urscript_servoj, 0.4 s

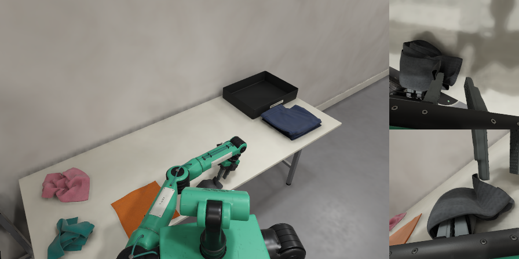R joints -10 3 -18 126 -164 27 -167, 538 -71 879, 90 43 0, 38 -81 -45, 4. L joints 86 -22 -92 39 86 -113 88, 587 -155 894, -19 40 -90, 40 -80 -44, 38. Torso joints 575. Base. Camera -327 81 2039, 75 -8 -65, -14 -99 -3
servoj([-0.1666, 0.0545, -0.3133, 2.1988, -2.8671, 0.4705, -2.9205]) # right
rq_move(246) # right
servoj([1.4925, -0.3891, -1.6056, 0.6890, 1.5034, -1.9667, 1.5317]) # left
rq_move(168) # left
set_torso([0.575])
set_base([0.000, 0.000, 0.0000])

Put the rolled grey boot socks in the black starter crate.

servoj([-0.1667, 0.0541, -0.3130, 2.1991, -2.8664, 0.4711, -2.9196]) # right
rq_move(255) # right
servoj([1.5294, -0.2973, -1.5287, 0.8396, 1.5050, -1.8862, 1.5911]) # left
rq_move(144) # left
set_base([0.000, 0.000, -0.0002])
